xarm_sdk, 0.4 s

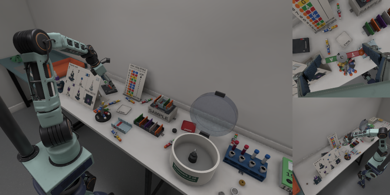R 512 201 1099, 38 -12 -92, -29 -96 1, 125. Base. Camera -128 -575 1687, 66 47 -58, 59 -81 2
arm.set_servo_cartesian([512.2, 201.2, 1099.0, 179.5, -23.7, -16.7])
arm.set_gripper_position(773)
base.move(0.0, 0.0, 0.0)

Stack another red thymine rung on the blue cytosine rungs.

arm.set_servo_cartesian([454.6, 225.4, 1078.4, 179.4, -23.4, -21.0])
arm.set_gripper_position(714)
base.move(0.0, -0.1, 0.0)
